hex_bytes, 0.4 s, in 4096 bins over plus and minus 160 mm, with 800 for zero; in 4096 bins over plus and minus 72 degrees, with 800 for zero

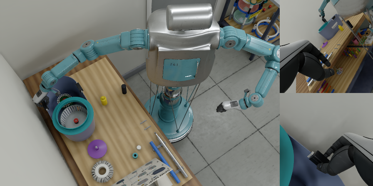R -611 1564 735, 0 100 -2, -86 -1 -52, 9, tips 17 29 124, 16 60 126, 6 45 63. L 455 1567 687, -34 94 -2, 94 34 8, 2, tips 15 -34 124, 16 -59 125, 6 -44 74. Base. Camera 1775, -1 89 46, 100 2 0

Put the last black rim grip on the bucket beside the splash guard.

800800800800800800E707EB7198407E18E184C800800800800800800800800800F9B800800800800800800800800800800800800
